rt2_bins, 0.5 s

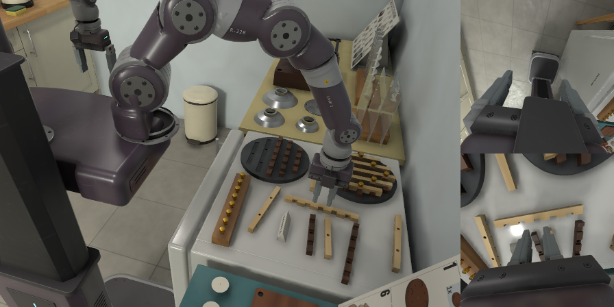R 207 -585 65, 1 1 -100, -9 -100 -1, 24. L 387 147 231, 0 0 -100, 0 -100 0, 94. Base. Camera -475 -504 704, 76 19 -62, 27 -96 3

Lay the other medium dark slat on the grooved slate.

0 61 75 124 128 129 120 189 128 128 128 128 128 128 0 128 128 128
